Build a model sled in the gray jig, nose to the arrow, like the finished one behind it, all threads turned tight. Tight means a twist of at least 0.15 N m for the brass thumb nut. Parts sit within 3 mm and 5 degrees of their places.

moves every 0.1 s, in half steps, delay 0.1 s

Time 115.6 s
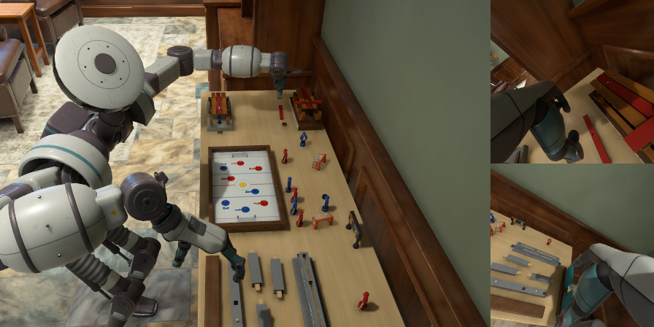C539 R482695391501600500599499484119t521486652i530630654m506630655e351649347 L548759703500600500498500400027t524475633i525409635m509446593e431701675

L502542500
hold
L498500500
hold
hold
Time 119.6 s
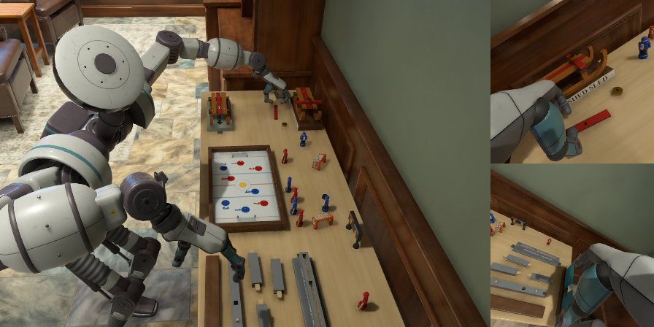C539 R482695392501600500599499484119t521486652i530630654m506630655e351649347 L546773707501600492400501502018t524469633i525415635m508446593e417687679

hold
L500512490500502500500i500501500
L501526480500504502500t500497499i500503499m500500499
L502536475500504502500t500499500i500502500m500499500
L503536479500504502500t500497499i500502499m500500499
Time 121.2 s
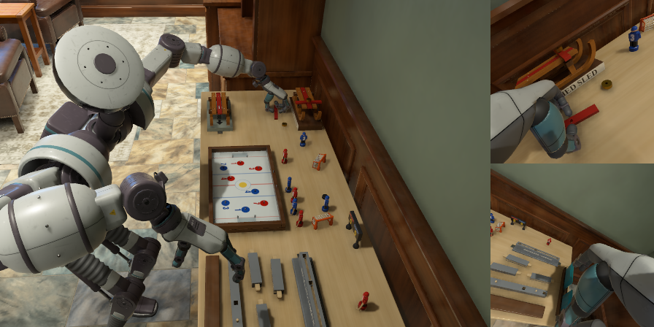C539 R482695391501600500599499484119t521486652i530630654m506630655e351649347 L546783701499600492400500506008t524462634i526422635m508446593e420691678

Lt500499499i500505500
Lt500498500i500505500
Lt500497500i500505500
Lt500499499i500501499m500500499
Lt501496498i501503498m500500496
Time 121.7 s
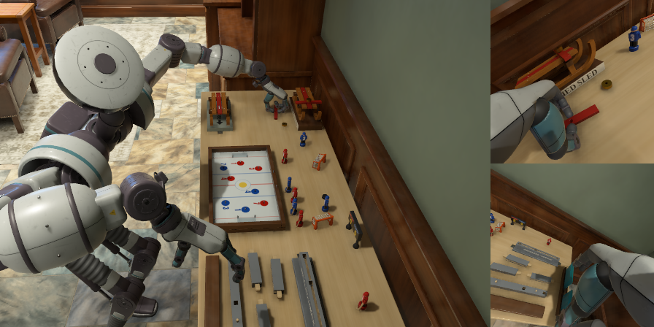C539 R482695391501600500599499484119t521486652i530630654m506630655e351649347 L546783701499600492400500506005t524461634i527427636m508446593e420691678

Lt501493496i501506496
Lm500500496
Lt500492497i501508497m500500496
Lm500500496
Lm500500496
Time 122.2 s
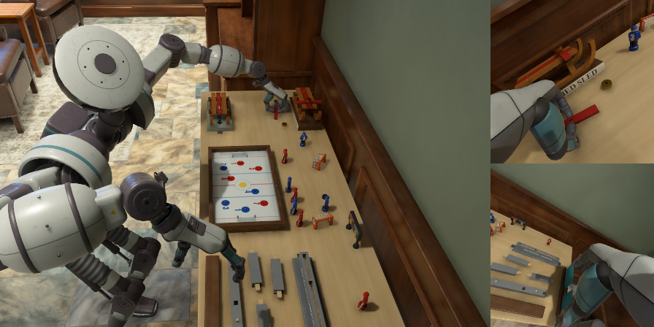C539 R482695391501600500599499484119t521486652i530630654m506630655e351649347 L546783701499600492400499506004t524460632i527427635m508446587e420691678

L500500500m500500496
L500496500m500500496
L500472500
L500444500t501492497m500500496
L500414502
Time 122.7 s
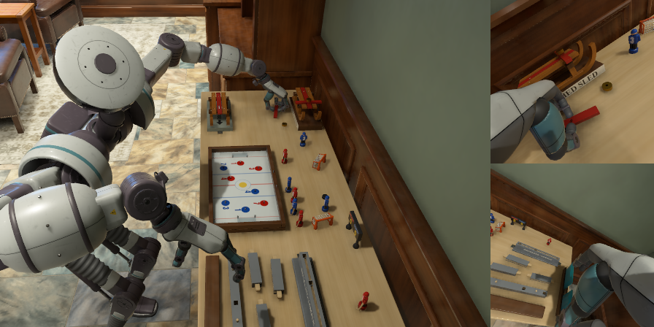C539 R482695392501600500599499484119t521486652i530630654m506630655e351649347 L546778701499600492400499506003t524460633i527427635m508445581e418688679

L500396500
L500390500m500499499
L496392499500498500500e474472502
L478398491500484500500
L457406486500470500500
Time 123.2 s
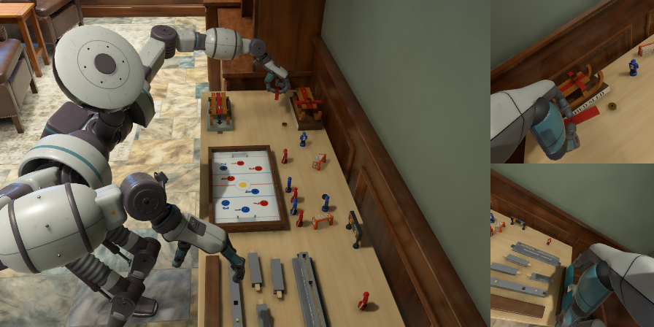C539 R482695392501600500599499484119t521486652i530630654m506630655e351649347 L544749701500600492400500501004t524460633i527427635m508445579e410677679

L436436482500458500500
L427468475500452498500
L425488473498450498500
L432496476498452498500
L436502478500454500500
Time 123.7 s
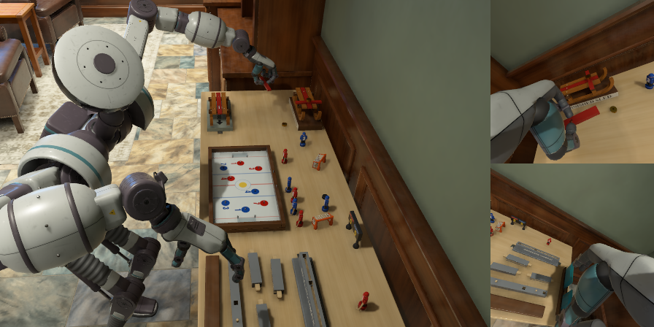C539 R482695391501600500599499484119t521486652i530630654m506630655e351649347 L527740696504600493407501463004t524460633i527427635m508444579e395651674

L435504476498456500500e481414458
L431504474498454500500e460462480
L427506475500448500500e443500497
L423508476500444500500e447502498
L411514471500438500500e460490490
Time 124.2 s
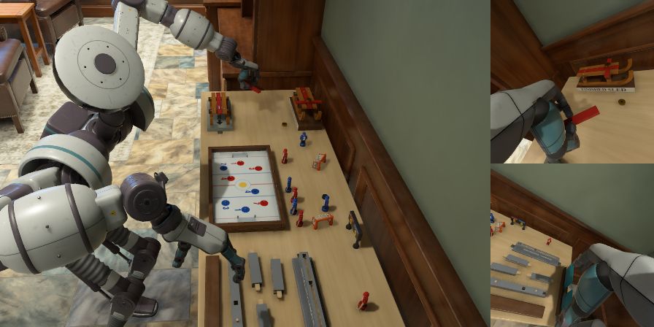C539 R482695392501600500599499484119t521486652i530630654m506630655e351649347 L506741688508600495437501422004t524460633i527427635m508444579e383633666

L400516467500430502500t502493498i502508496
L397520461500426502500
L397524463502428502500
L406538468500434502500
L421548476501444504500
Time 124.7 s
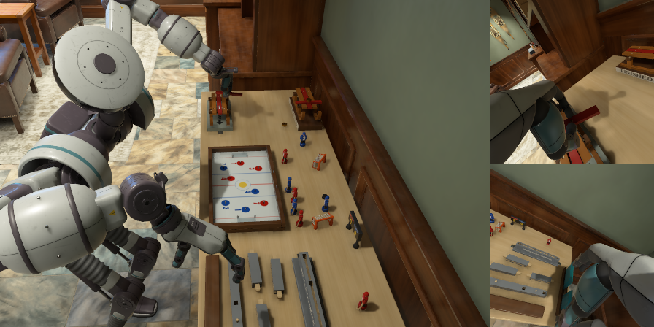C539 R482695391501600500599499484119t521486652i530630654m506630655e351649347 L482746680510599501490502400004t524460633i528427635m508444579e378630663

L451554485499464504500
L479550493499482504500
L493530497
hold
L500500500
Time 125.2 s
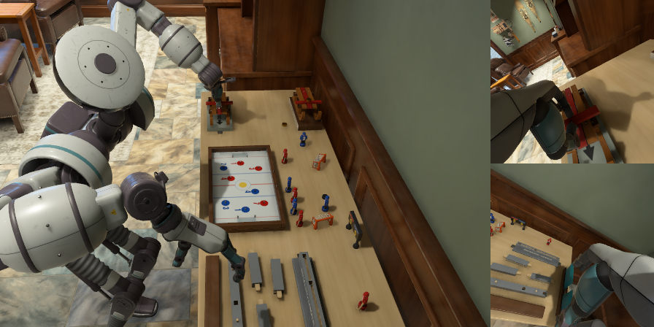C539 R482695392501600500599499484119t521486652i530630654m506630655e351649347 L472757677508600503514502401004t524460633i528427635m508444579e382633666

hold
L500502500
L500506500
L500508500502498502500
L500508500
